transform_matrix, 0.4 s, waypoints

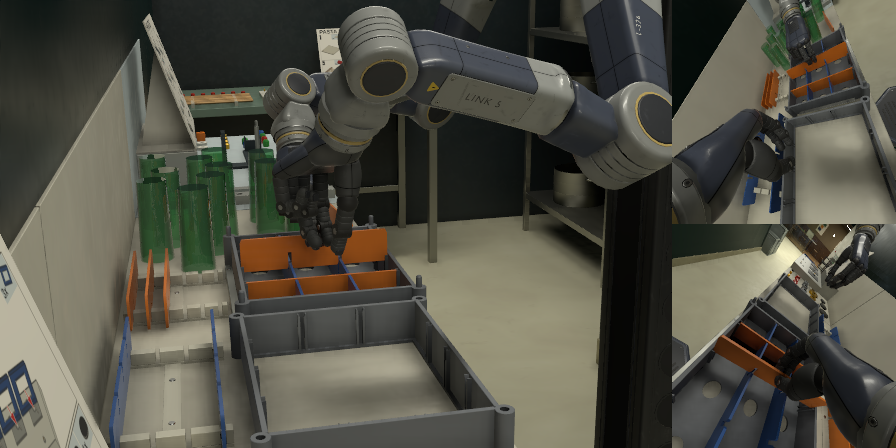R 437 -5 92, 1 10 -99, 1 99 10, 0, tips 15 40 124, 23 54 125, 6 54 124, -10 43 56, -22 42 51. L 467 335 192, 0 0 -100, -42 91 0, 15, tips 15 -32 124, 24 -62 125, 6 -61 125, -10 -40 66, -22 -39 60. Base. Camera 609 1262 475, -15 -95 -27, -99 17 -3
right matrix: -1.000 0.008 0.006 0.437 0.009 0.995 0.104 -0.005 -0.005 0.104 -0.995 0.092; gripper: 0.000; thumb: 0.015 0.040 0.124; index: 0.023 0.054 0.125; middle: 0.006 0.054 0.124; ring: -0.010 0.043 0.056; little: -0.022 0.042 0.051
left matrix: -0.906 -0.422 -0.002 0.467 -0.422 0.906 0.001 0.335 0.002 0.002 -1.000 0.192; gripper: 0.015; thumb: 0.015 -0.032 0.124; index: 0.024 -0.062 0.125; middle: 0.006 -0.061 0.125; ring: -0.010 -0.040 0.066; little: -0.022 -0.039 0.060
base: 0.000 0.000 0.000

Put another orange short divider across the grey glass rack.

right matrix: -1.000 0.009 0.007 0.437 0.010 0.994 0.105 -0.005 -0.006 0.105 -0.994 0.089; thumb: 0.015 0.052 0.119; index: 0.022 0.048 0.122; middle: 0.005 0.048 0.121; ring: -0.010 0.044 0.055; little: -0.021 0.041 0.051
left matrix: -0.906 -0.422 -0.002 0.466 -0.422 0.906 0.001 0.335 0.002 0.001 -1.000 0.192; middle: 0.006 -0.062 0.125; ring: -0.010 -0.040 0.065; little: -0.021 -0.039 0.059
